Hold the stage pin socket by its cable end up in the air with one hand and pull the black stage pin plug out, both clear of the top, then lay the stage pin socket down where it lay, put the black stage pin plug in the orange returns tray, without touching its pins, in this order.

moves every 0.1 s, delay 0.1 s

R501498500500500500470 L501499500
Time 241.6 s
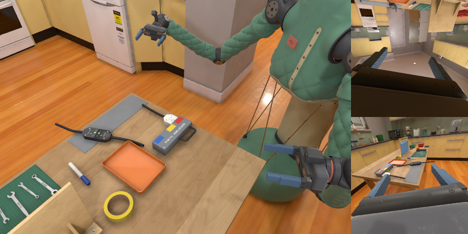C544 R462645538469507405405487530110e575716624 L558632344403507525474477406110e661733379

R499497494504501499500
R496495486510503496500
R493492477517505493500
R491491471522506491500 L502499499
R490490469523507490500e450447514
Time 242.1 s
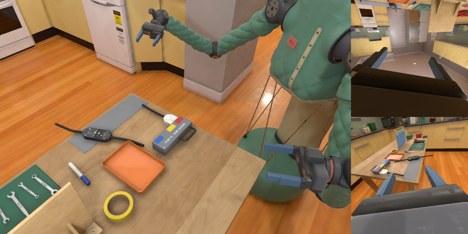C544 R459644529466530411406489532080e563701633 L558632344403507525474476406110e661733379

R490491471522508490500e449459494
R491492471521508490500e449466481
R491493471520508490500e449467475
R491492470519509490500e449466469
R490494468518510489500e451469462
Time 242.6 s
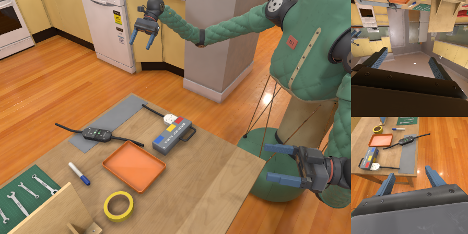C544 R453641514463566434410493543080e538681625 L558632344403507525474477406110e661733379

R489495464518511488500e450469452
R488497460518512487500e452471443 L501499500
R487499455518515486500e454473433
R487503451516517486500e459469435
R487507449513517488500e464459447
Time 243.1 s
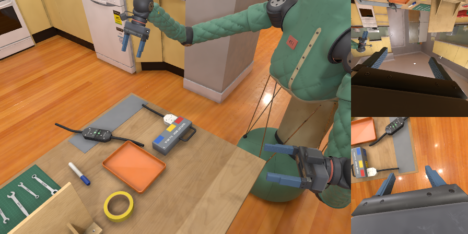C544 R446641492471590467422498562080e514666597 L558633344403507525474477406110e661733379

R486512451509518491500e471454463
R485517453504519496500e479461470
R484522453500520499500e486481465
R484527454498520500500
R485532455498521501500
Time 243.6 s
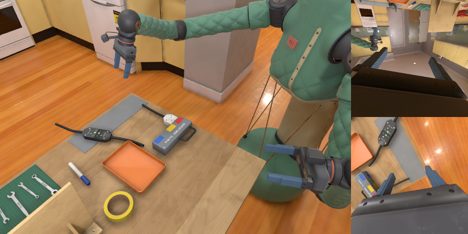C544 R438651466471595484447498585080e504651578 L559633344403507525474477406110e661733379

R485533455498522503500
R485532457498522504500
R486532458498522504500
R486531459498522504500
R486530459498523505500e502503448
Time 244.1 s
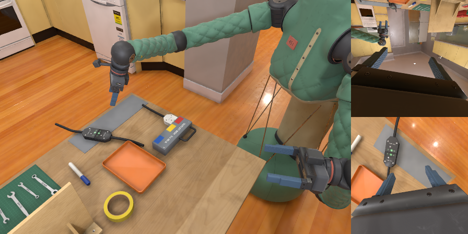C544 R429668443463593496485498599080e503655554 L559633344403507525474477406110e661733379

R486528461498523505500e501493451
R487526463499522506500e501487450
R488522466499518505500e502485452
R491518472499512503500e505491458
R494512481499506502500
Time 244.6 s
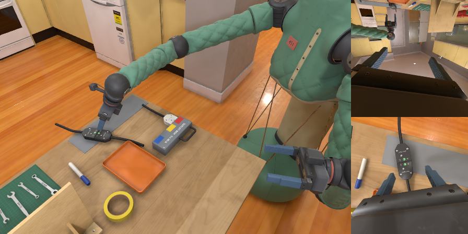C544 R422680425456589510520499598080e503649531 L558633344403507525474477406110e661733379

R498506492
hold
R501499501499500500500
hold
hold
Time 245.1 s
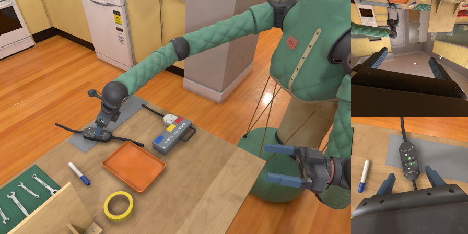C544 R422682422456589510522500598080e504649528 L559632344403507525474477406110e661733379

hold
hold
R500497503
hold
hold
hold
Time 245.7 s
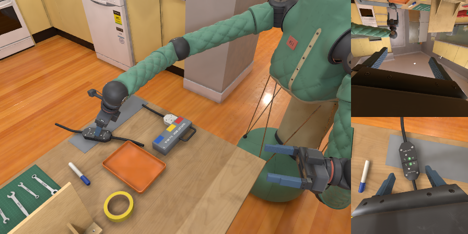C544 R422682422456589510522500598080e504649529 L558633344403507525474477406110e661733379

R500510503
R499521505
R498528506
R499526504
R501522502
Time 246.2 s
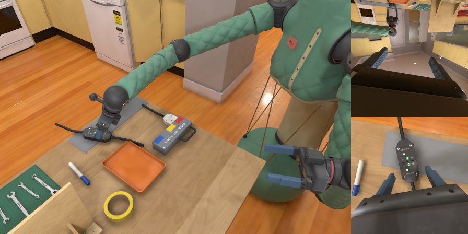C544 R421691424456589510522500598080e505654530 L558633344403507525474477406110e661733379

R502515501
R501507501
hold
hold
hold
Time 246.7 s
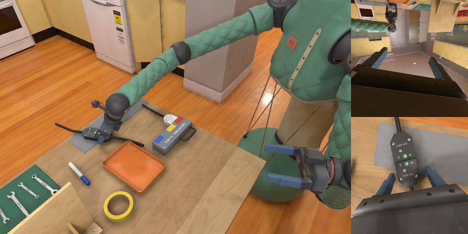C544 R421697424456589510522500598080e506656530 L558633344403507525474477406110e661733379

hold
R501499501
hold
R502499500
hold
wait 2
